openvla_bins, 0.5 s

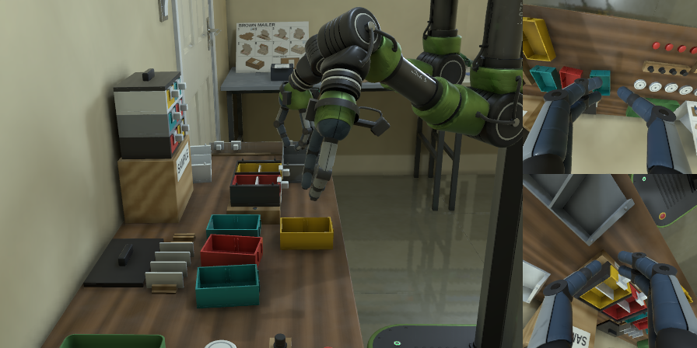R 81 -79 1412, -3 95 30, 78 21 -59, 23, tips 0 -21 145, 12 20 147, -12 19 146. L 84 18 879, -22 91 35, -4 36 -93, 21, tips 0 19 145, 12 -19 147, -12 -19 147. Base. Camera 542, -3 -94 -35

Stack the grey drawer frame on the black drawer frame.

139 117 182 116 221 167 49 128 128 128 128 128 128 128 128 128 128 128 128 128 128 128 43 128 128 128 128 128 128 128 128 128 128 128 128
